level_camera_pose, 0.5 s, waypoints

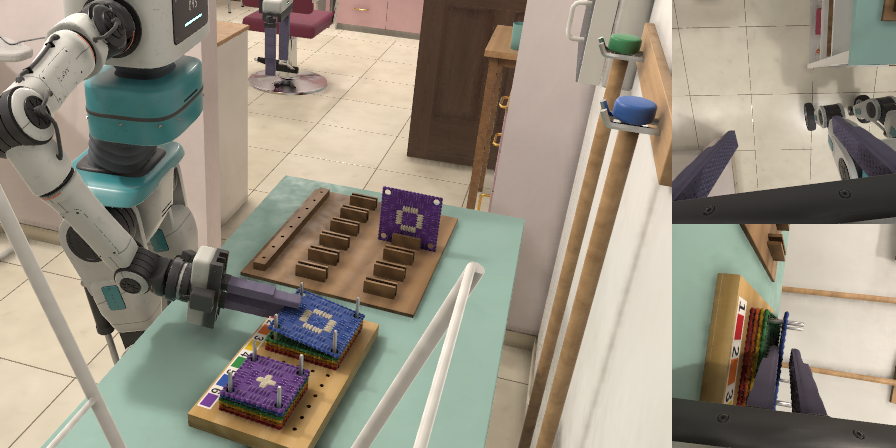R -32 703 1000, 98 15 -11, 14 -99 -6, 15. L -118 553 1850, 0 100 0, -17 0 -99, 128. Base. Camera 775, 3 48 88, 100 -6 0
R492676500598515489514401494015 L471638712500600500483500401128 B500500500

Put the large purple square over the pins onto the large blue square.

R486676502598515489514401494014 L470638713
